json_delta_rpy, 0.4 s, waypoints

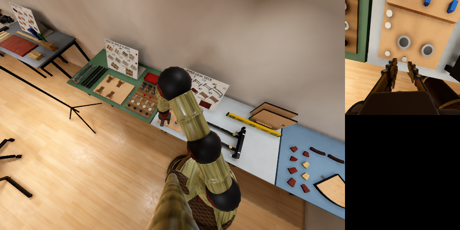R 319 434 79, 1 -1 -100, 28 -96 1, 32. Base. Camera 29 227 1052, 36 17 -92, 44 -90 0

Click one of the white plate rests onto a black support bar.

{"arm": {"position": {"x": 5.4, "y": -5.0, "z": -48.7}, "rotation": {"roll": 0.5, "pitch": 0.0, "yaw": 3.5}}, "base": {"forward": 0.0, "left": 0.1, "turn_left": 0.0}}
